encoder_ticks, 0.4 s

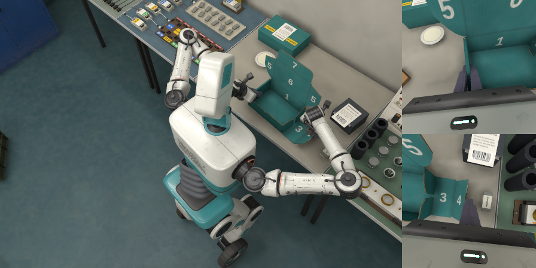R joints 112 52 -105 121 -94 79 -112, 458 -204 74, 31 1 -95, 1 -100 0, 0. L joints 105 45 -115 140 -138 80 -75, 452 160 36, 68 0 -74, 1 -100 1, 9. Torso joints 261. Base. Camera -377 -613 1556, 27 44 -86, 77 -63 -9
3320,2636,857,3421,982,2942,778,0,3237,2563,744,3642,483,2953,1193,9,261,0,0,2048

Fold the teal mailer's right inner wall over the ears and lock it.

3275,2674,829,3430,923,2907,760,0,3221,2563,731,3635,463,2942,1197,0,260,0,0,2048
